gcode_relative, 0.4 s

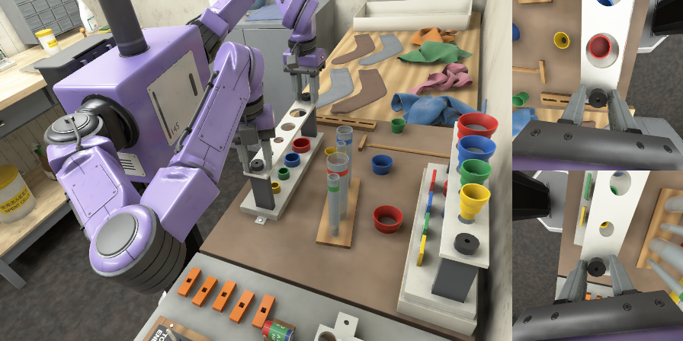R 335 -94 151, 0 0 -100, 95 30 0, 37. L 375 201 149, 0 0 -100, -97 23 0, 37. Base. Camera 579 -599 583, -35 70 -63, 93 32 -16

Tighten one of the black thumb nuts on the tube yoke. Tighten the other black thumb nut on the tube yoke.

T1 G91 G1 X0.0 Y0.3 Z0.1 A0.0 B0.1 C12.7 S36.9
T2 G91 G1 X0.2 Y0.6 Z0.2 A0.2 B-0.1 C12.6 S36.9
